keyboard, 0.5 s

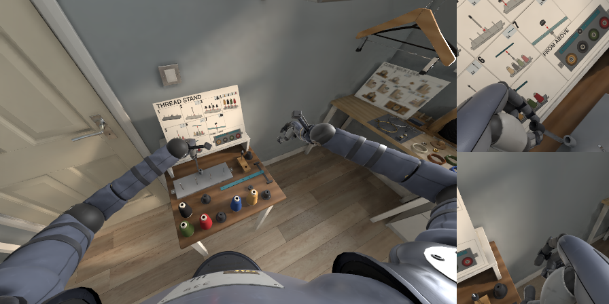R 232 493 500, -52 82 24, 41 0 91, 19, tips 17 23 106, 17 70 108, 7 44 74, -10 40 66, -22 39 60. L -163 584 458, 4 100 6, 10 6 -99, 3, tips 12 -33 124, 17 -57 125, 6 -45 63, -10 -43 56, -22 -42 50. Base. Camera 765, 0 77 63, 100 0 0

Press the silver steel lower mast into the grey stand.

L> x3 thumb 0 3 1 index -1 -4 2
